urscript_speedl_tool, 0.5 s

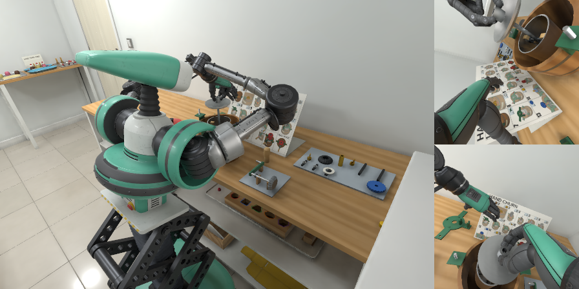R -30 371 1013, -15 95 27, 79 -5 61, 16, tips 16 31 124, 24 62 125, 6 61 125, -10 43 56, -22 42 51. L -4 445 1222, 33 89 31, -68 0 73, 96, tips 15 26 115, 21 -119 116, 4 -120 117, -13 -120 113, -27 -114 95. Base. Camera 669, -5 52 86, 100 9 0

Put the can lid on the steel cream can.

speedl(in_tool([-0.036, -0.005, 0.128, 0.00, 0.01, 0.00]), a=5) # right
rq_move(253) # right
set_thumb([0.000, 0.000, 0.000]) # right
set_index([0.000, 0.000, 0.000]) # right
set_middle([0.000, 0.000, 0.000]) # right
set_ring([0.000, 0.000, 0.000]) # right
set_little([0.000, 0.000, 0.000]) # right
speedl(in_tool([0.000, 0.000, 0.000, 0.00, 0.00, 0.00]), a=5) # left
rq_move(0) # left
set_thumb([0.000, 0.000, 0.000]) # left
set_index([0.000, 0.000, 0.000]) # left
set_middle([0.000, 0.000, 0.000]) # left
set_ring([0.000, 0.000, 0.000]) # left
set_little([0.000, 0.000, 0.000]) # left
set_base([0.000, 0.000, 0.000])
